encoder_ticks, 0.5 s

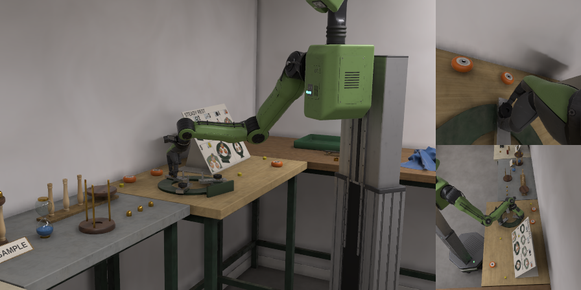R joints 12 37 85 -92 80, 460 -512 37, 0 0 -100, 7 -100 0, 21, tips 16 22 125, 14 71 126, 7 45 70, -10 41 62. Torso joints 812. Base. Camera 1032 1471 537, -35 -92 -18, -93 36 1
2186,2472,3012,1000,2955,21,16,22,125,14,71,126,7,45,70,-10,41,62,812,0,0,2048

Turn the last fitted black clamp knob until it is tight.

2186,2472,3010,1001,2955,8,-3,32,124,34,62,125,7,45,69,-10,41,62,812,0,0,2048
